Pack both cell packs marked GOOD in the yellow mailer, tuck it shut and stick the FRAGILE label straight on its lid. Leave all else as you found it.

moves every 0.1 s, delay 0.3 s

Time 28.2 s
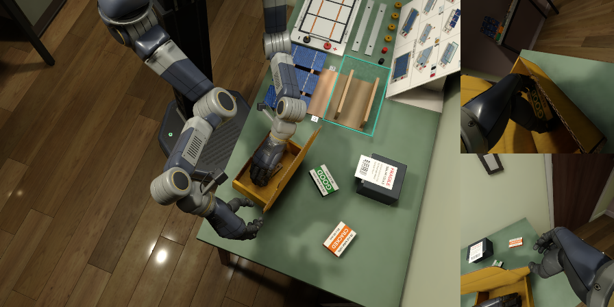C568 R515729304561570538541514410028t515525624i521568626m504568625r488569622l472571609e490725374 L529789354518597481573500568090t516506624i521401625m504402625r487402621l473410609e538758453

Lt500483501m500505500r500504501
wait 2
L500497501
L500494501499499500500
L500490501499498500500
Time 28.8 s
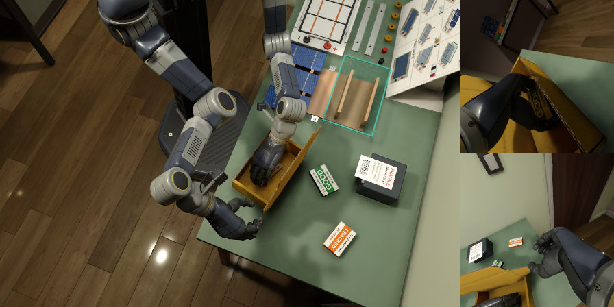C568 R515729304561570538541514410028t515525624i521568626m504568625r488569622l472571609e490725374 L529789354518597481573500568087t515503624i521401625m504401625r487401622l472406607e538758453

L500489501500496501500
L502491499500493500500
L504494498500490500500
L504499499500490500500
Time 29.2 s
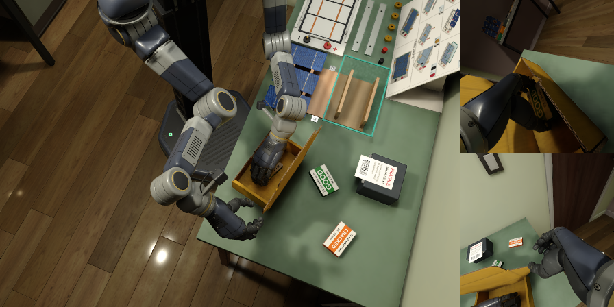C568 R515729304561570538541514410028t515525624i521568626m504568625r488569622l472571609e490725374 L530786354518597481572501570087t515503624i521401625m504401625r487401622l472406607e538758453

L502504500500492500500
L501508500499495500500
L500510500
L500508501500499500500
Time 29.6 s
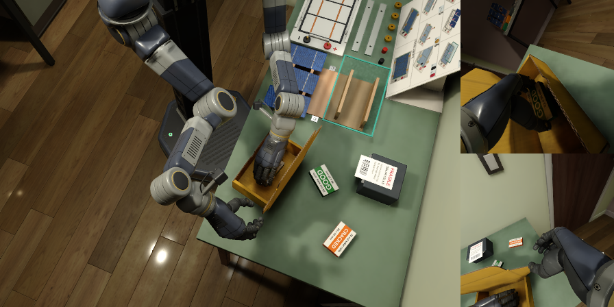C568 R515729304561570538541514410028t515525624i521568626m504568625r488569622l472571609e490725374 L531785353520597484561501579087t515503624i521401625m504401625r487401622l472406607e538758454

L500505501t500488501i500508501m500503500r500502500
Lt500496501i500503501m500501500r500501500
Lt500501500i500499500m500499500r500499500l500499500
Lt500502500i500497500m500498500r500498500
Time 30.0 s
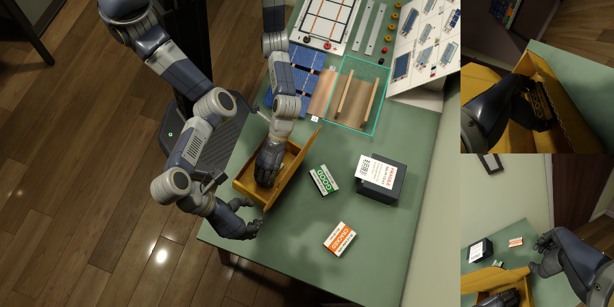C568 R515729304561570538541514410028t515525624i521568626m504568625r488569622l472571609e490725374 L531789353520597484558501581087t515503624i521401625m504401625r487401622l472406607e537759455

Lt500502500i500497500m500496500r500496500l500497499
Lt500503500i500497500m500495500r500495500l500496498
Lt500507499i500496499m500495500r500494500l500491495
Li500497499
Lt500503499i500497499
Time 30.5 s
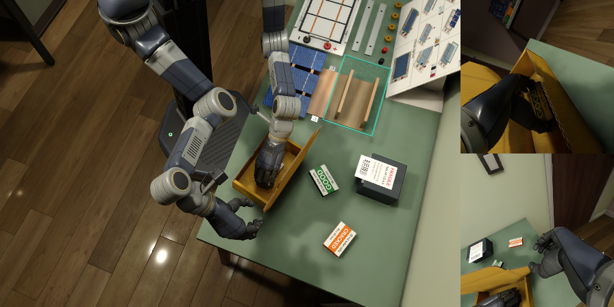C568 R515729304561570538541514410028t515525624i521568626m504568625r488569622l472571609e490725374 L531789353520597484558501581094t515507624i521397625m504398625r487398622l472403606e537759455

Li500499500
Li500501500
hold
hold
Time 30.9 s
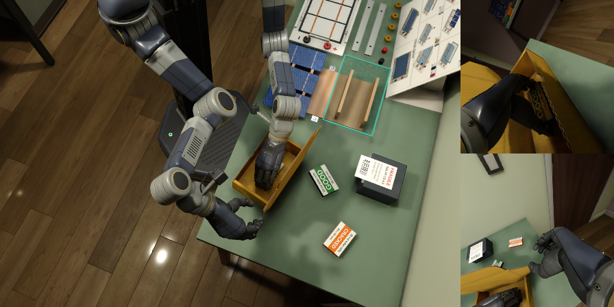C568 R515729304561570538541514410028t515525624i521568626m504568625r488569622l472571609e490725374 L531789353520597484558501581096t515512623i521393624m504394626r487393621l473398603e537759455

hold
hold
hold
hold
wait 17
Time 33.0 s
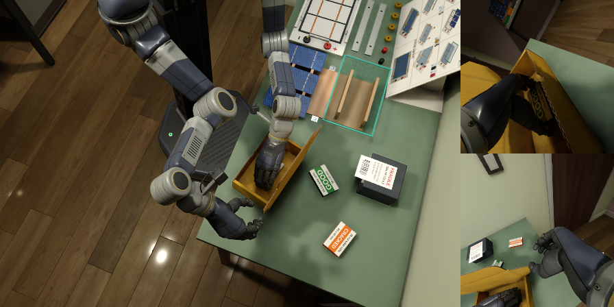C568 R515729304561570538541514410028t515525624i521568626m504568625r488569622l472571609e490725374 L531789353520597484558501581096t515512623i521394624m504394626r487393621l472396603e537759455

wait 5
L499496501
L499492501
L499485502
L500477503
L501470507
L503466512t500490502i500508502m500504500r501504500l500504502
L507467520500501500500t500489502i500510502m500512500r501512500l500510505
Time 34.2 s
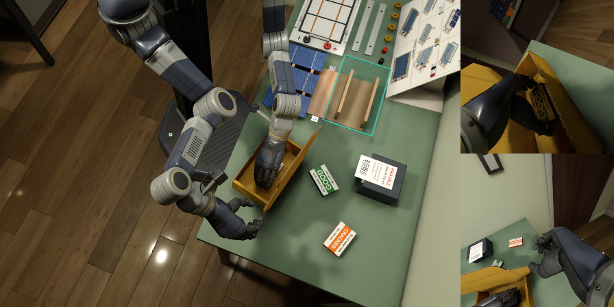C568 R515729304561570538541514410028t515525624i521568626m504568625r488569622l472571609e490725374 L531784353520597484558501581096t515512623i521394624m504394626r487393621l472396603e537758453

L510470529500502500500r500512500
L514475537500503500500t500494500i500505500m500510500r500510500
L518478541500503500500t500496500i500503500
L522483543500503500500t500497500i500503500
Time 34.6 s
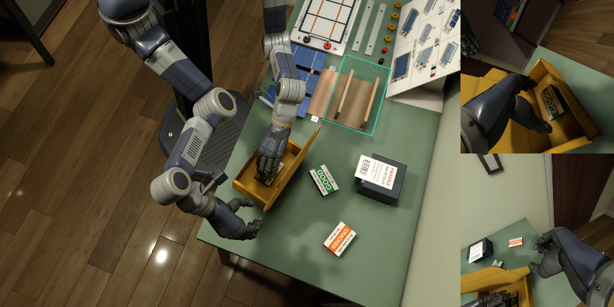C568 R515730304561570538541514410028t515525624i521568626m504568625r488569622l472571609e490725374 L533770360520596483559502581086t515503624i521403626m504402626r488401622l473404607e538758455

L525487542500504499500t500498500i500500499
L529491539499505498500t500493500i500502500m500502499
L534495537498505498500t500499500i500499500m500501500
L538500534497506497500t500501500i500502500m500499500
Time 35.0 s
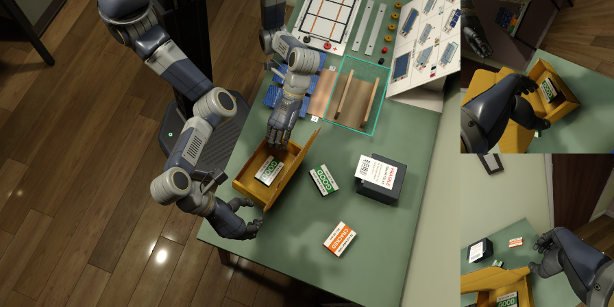C568 R515729304561570538541514410028t515525624i521568626m504568625r488569622l472571609e490725374 L542761378520596481563502578076t515498625i521407626m504409626r488408622l472407608e536760463

L541503531497507496500i500501500
L541504525497506497500m500499500
L541504516497506497500
L540505503497507497500
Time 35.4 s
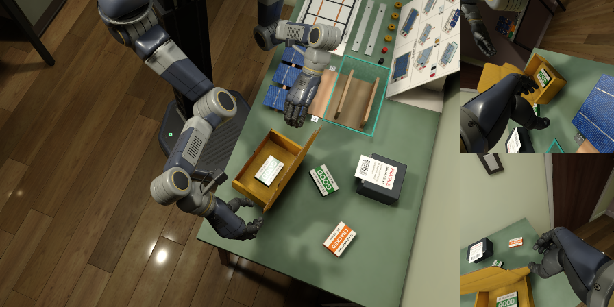C568 R515729304561570538541514410028t515525624i521568626m504568625r488569622l472571609e490725374 L558759393522594475570503572073t515497625i521408625m504409625r488408622l472407608e534761467

L539505490498507498500
L538505478498506498500
L537505470498506498500
L532506467498506498500
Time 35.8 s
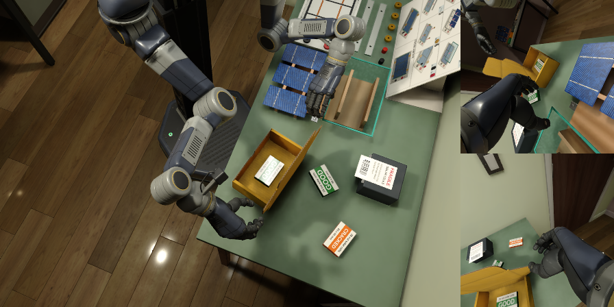C568 R515729304561570538541514410028t515525624i521568626m504568625r488569622l472571609e490725374 L576761397522592468577504564074t515497625i521408625m504408625r488408622l472407608e542759462

L526506466498506498500
L515506464498506498500
L502507463498505498500
L486508463498505497500
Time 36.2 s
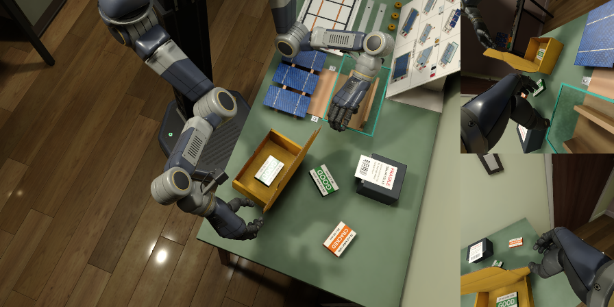C568 R515729304560570538540514410028t515525624i521568626m504568625r488569622l472571609e490725374 L592764383521591464583504556074t515497625i521408626m504408625r488408622l472407608e555753453

L475509462497505497500
L469509462497504498500
L469509463497504498500
L472508468497504498500
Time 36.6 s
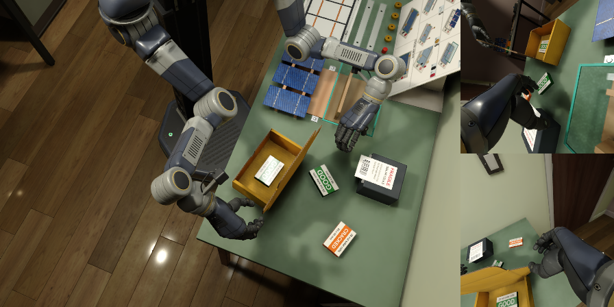C568 R515729304560570538540514410028t515525624i521568626m504568625r488569622l472571609e490725374 L591768366520589460587502548074t515497625i521408626m504408625r488408622l472407608e557750446

L477506474498503499500
L484504483
L490502490499501499500
L495500496
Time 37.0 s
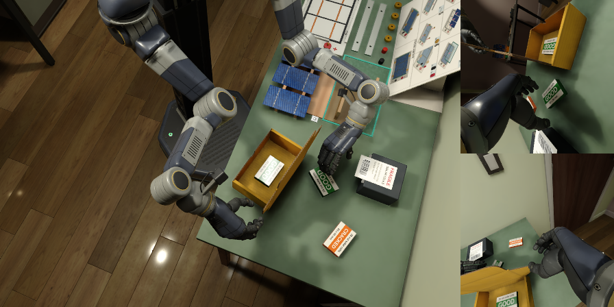C568 R515729304560570538540514410028t515525624i521568626m504568625r488569622l472571609e490725374 L579772350520587455590502543074t515497625i521408626m504408625r488408622l472407608e555749441

hold
hold
L500504501
L499509501
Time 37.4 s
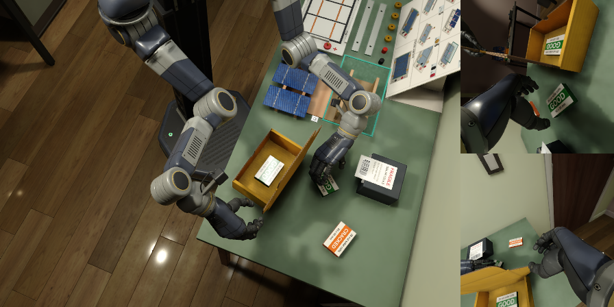C568 R515729304560570538541514410028t515525624i521568626m504568625r488569622l472571609e490725374 L575773346520587454591501542074t515497625i521408626m504408625r488408622l472407608e554749440

L499516500
L499522500
L499524500499500501500
L499522500
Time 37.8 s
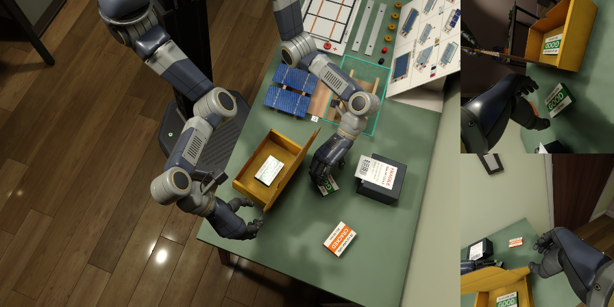C568 R515729304560570538541514410028t515525624i521568626m504568625r488569622l472571609e490725374 L575776346520587454591501542074t515497625i521408626m504408625r488408622l472407608e553750441

L500518500
L500513500
L499508500
L499505500
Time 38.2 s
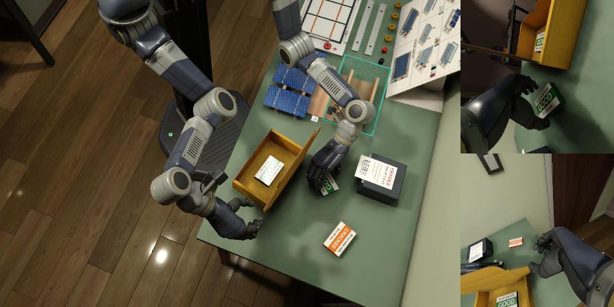C568 R515729304560570538541514410028t515525624i521568626m504568625r488569622l472571609e490725374 L575786345519586453591502542074t515497625i521408626m504408625r488408622l472407608e552750442

hold
hold
Lt500497500i500504500m500504500r500504500l500504501
Lt500496500m500505500r500505500l500505501
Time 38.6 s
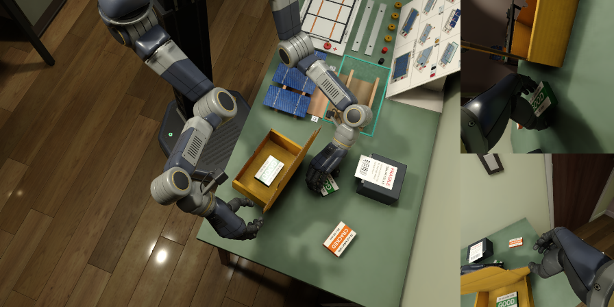C568 R515729304560570538541514410028t515525624i521568626m504568625r488569622l472571609e490725374 L575790345519586453591503542074t515497625i521408625m504408625r488408622l472407608e552751442

Lt500496500i500505500m500505500r500505500l500505501
Lt500496500i501505500m500505500r500505500l500502500
Lt500496500i501505500m500505500r500505500l499499499
Lt500496500i501505500m500505500r500505500l499498499
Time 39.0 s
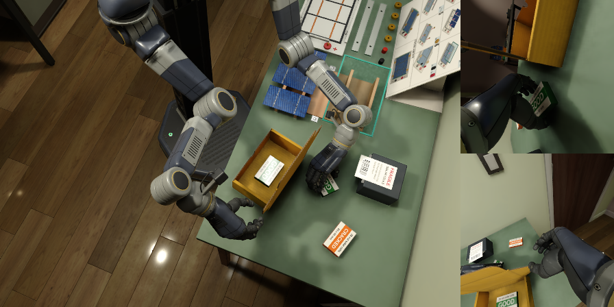C568 R515729304561570538541514410028t515525624i521568626m504568625r488569622l472571609e490725374 L575790345519586453591503542068t515494625i520411625m504413625r488412622l473415610e552751442

Lt500496500i500505500m500505500r500505500l499497498
Lt500496500i500505500m500505500r500505500l499497498
Lt500496500i500505500m500505500r500505500l499493498
Lt500501500i500505500m500500499r500505500l499492498
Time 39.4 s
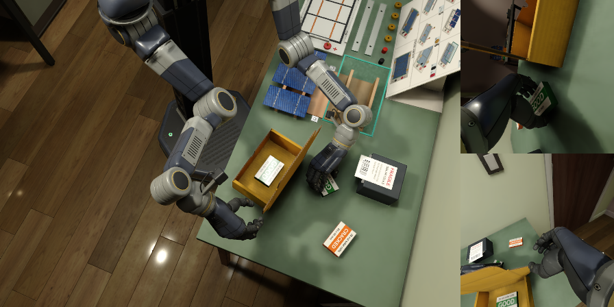C568 R515729304561570538541514410028t515525624i521568626m504568625r488569622l472571609e490725374 L575789345519586453591503542058t515490625i521414625m504419625r488418622l473418611e552751442

Li500505500m500499500r500505500
Li501505500r500505500
L500500501i501505500r500505500
Li501505500r500505500
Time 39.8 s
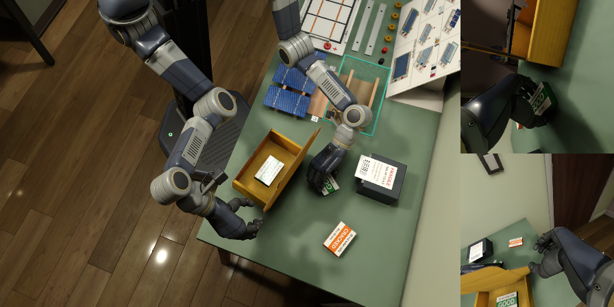C568 R515729304561570538541514410028t515525624i521568626m504568625r488569622l472571609e490725374 L575789345519586453591503542057t515490625i520418625m504419625r488425622l473411609e552751442

Li500505500r500500499
Li500505500r500499500
Lt500497500i500501500m500501500r500496500
Lt500491500i500503500m500503500
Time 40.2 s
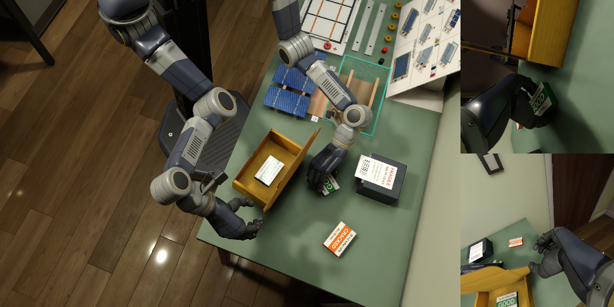C568 R515729304561570538541514410028t515525624i521568626m504568625r488569622l472571609e490725374 L575789345519586453591503542056t515491625i521421625m504419626r488429622l472410609e552751442

Lt501486499i500506499m500504499
Lt501485498i500508499m500504499r500501500
Lt501485498i500510499m500505499
Li500511499m500506499r500502500
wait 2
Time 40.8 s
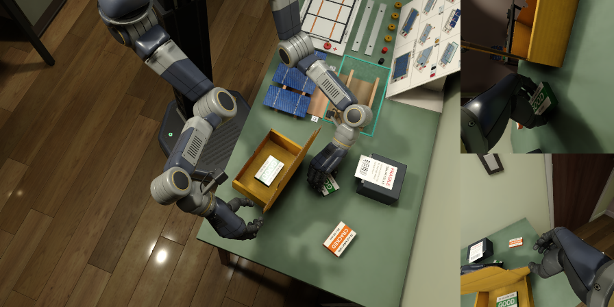C568 R515729304560570538541514410028t515525624i521568626m504568625r488569622l472571609e490725374 L575789345519586453591503542052t515487624i520420625m504420625r488426622l472410609e552751442

L500497501
L500493502
L502486504500501500500
L505480508
L510474515500502499500
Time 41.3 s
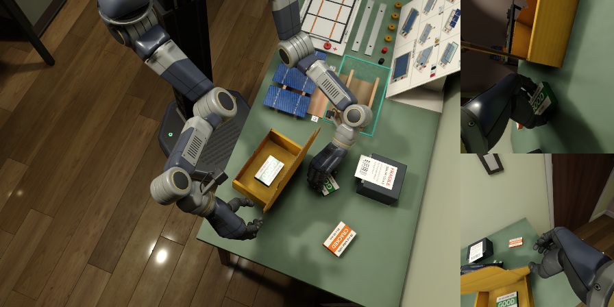C568 R515729304560570538541514410028t515525624i521568626m504568625r488569622l472571609e490725374 L575789345519586454591503542051t515488624i520421625m504421625r488427622l472410609e552751442

L514471521500504500500
L518469526500505500500
L521468531500505500500t499485498r500502500
L520471534500504500500
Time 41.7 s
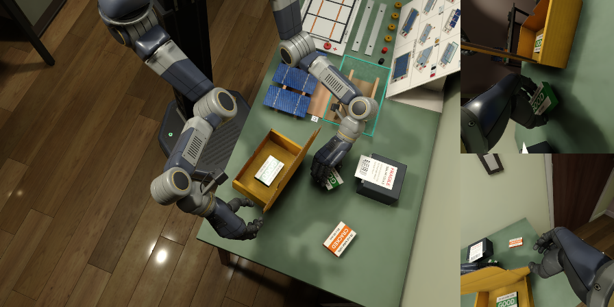C568 R515729304561570538541514410028t515525624i521568626m504568625r488569622l472571609e490725374 L578779350518586453592502539051t515488624i520421625m504421625r488427622l472410609e555750443

L518475536
L513482539
L507489542501498500500r500499500
L499496543501495500500
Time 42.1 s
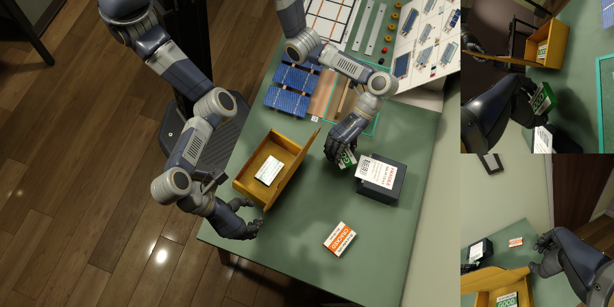C568 R515729304560570538541514410028t515525624i521568626m504568625r488569622l472571609e490725374 L587767364515586452594502533051t514488624i521422625m504421625r488428622l472410609e559749447

L491501542500493500500
L481502536500492500500
L471500529501492500500
L462499521501491500500t502485499
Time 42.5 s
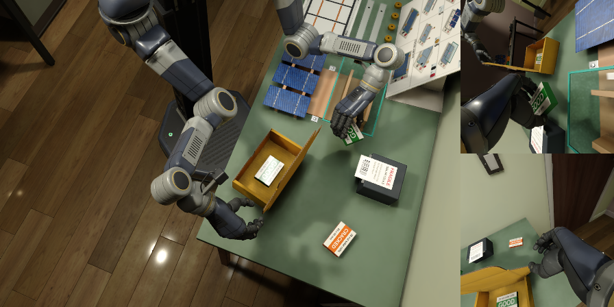C568 R515729304560570538541514410028t515525624i521568626m504568625r488569622l472571609e490725374 L589763382518586453593502538051t514488624i521422625m504421625r487428622l472410609e553755456

L455498514500491500500
L453498506500491500500
L454498499500491500500r500501500
L459498489500491500500
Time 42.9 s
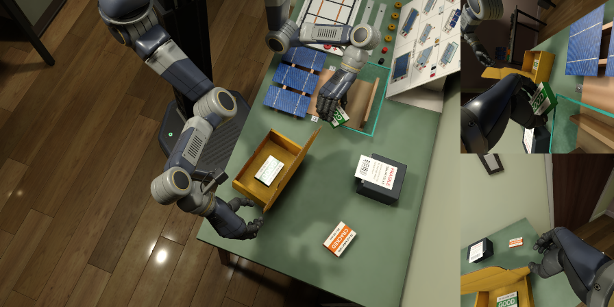C568 R515729304560570538541514410028t515525624i521568626m504568625r488569622l472571609e490725374 L575763394524586456587501550051t514488624i521422625m504421625r487428622l472410609e536760466

L463499479500491500500
L467501469500491500500
L470502462500491500500
L473503459500491500500
